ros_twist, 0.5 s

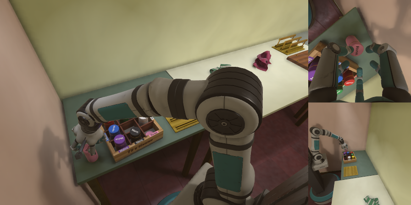R 565 194 140, 35 13 -93, 91 -28 30, 59, tips 0 -37 146, 36 -11 146, 22 31 146, -22 30 147, -36 -12 146. Base. Camera 87 282 786, 49 -50 -71, -70 -71 1

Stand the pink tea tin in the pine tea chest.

twist: {linear: {x: 0.004, y: 0.009, z: -0.021}, angular: {x: 0.00, y: -0.01, z: 0.01}}
gripper: {position: 0.059}
thumb: {thumb_x: 0.000, thumb_y: 0.000, thumb_z: 0.000}
index: {index_x: 0.000, index_y: 0.000, index_z: 0.000}
middle: {middle_x: 0.000, middle_y: 0.000, middle_z: 0.000}
ring: {ring_x: 0.000, ring_y: 0.000, ring_z: 0.000}
little: {little_x: 0.000, little_y: 0.000, little_z: 0.000}
cmd_vel: {linear: {x: 0.000, y: 0.000}, angular: {z: 0.000}}
